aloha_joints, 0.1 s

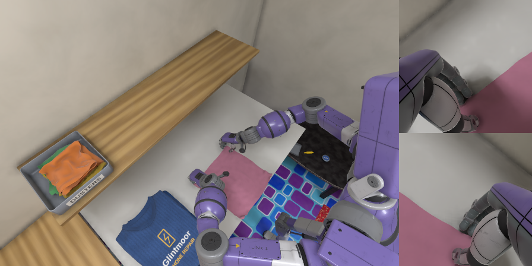R joints 91 36 -98 90 35 -50 73, 563 -106 801, -3 4 -100, 100 9 -2, 29, tips 15 25 124, 21 69 125, 4 69 125, -13 69 121. L joints 99 39 -111 94 34 -46 82, 552 135 800, -3 -3 -100, -100 8 2, 28, tips 15 -25 124, 21 -68 125, 4 -68 125, -12 -69 121. Torso joints 451. Base. Camera 304 435 1826, 36 -42 -83, -76 -65 0
[1.729, 0.684, -1.932, 1.637, 0.601, -0.804, 1.427, 0.29, 0.015, -0.025, 0.124, 0.021, -0.068, 0.125, 0.004, -0.068, 0.125, -0.012, -0.069, 0.121, 1.587, 0.628, -1.711, 1.573, 0.608, -0.881, 1.275, 0.30, 0.015, 0.025, 0.124, 0.021, 0.069, 0.125, 0.004, 0.069, 0.125, -0.013, 0.069, 0.121, 0.451, 0.000, 0.000, 0.000]

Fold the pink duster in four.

[1.724, 0.681, -1.931, 1.632, 0.597, -0.802, 1.429, 0.29, 0.015, -0.025, 0.124, 0.021, -0.069, 0.125, 0.004, -0.069, 0.125, -0.012, -0.069, 0.121, 1.584, 0.626, -1.711, 1.569, 0.605, -0.878, 1.275, 0.30, 0.015, 0.025, 0.124, 0.021, 0.069, 0.125, 0.004, 0.069, 0.125, -0.013, 0.069, 0.122, 0.451, 0.000, 0.000, 0.000]
